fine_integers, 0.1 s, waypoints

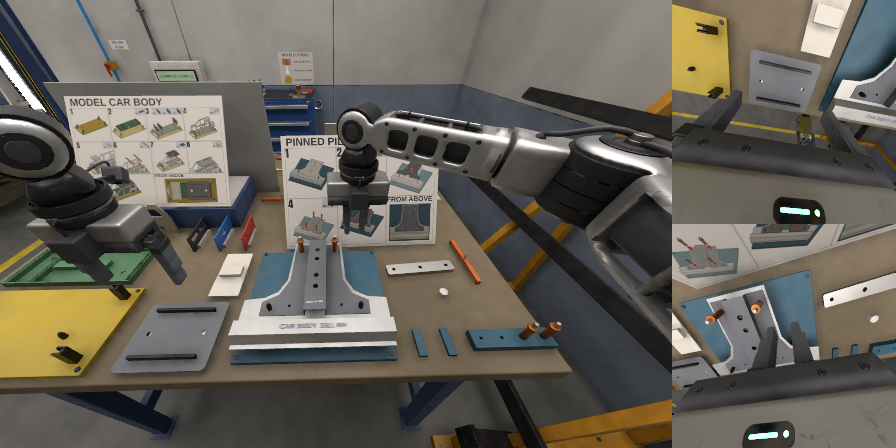R 498 -39 142, 1 0 -100, 3 -100 0, 20. L 350 310 166, 0 0 -100, 0 -100 0, 110. Base. Head 0 39. Camera 126 0 452, 78 0 -63, 0 -100 0
49779,-3891,14156,31410,458,100,2030,34993,30987,16587,31413,15,-46,11000,0,0,0,11,6801

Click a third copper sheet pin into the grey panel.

44996,-12418,14235,31425,428,68,2030,34982,30941,16558,31404,19,4,11000,-16,0,-11,-47,6768
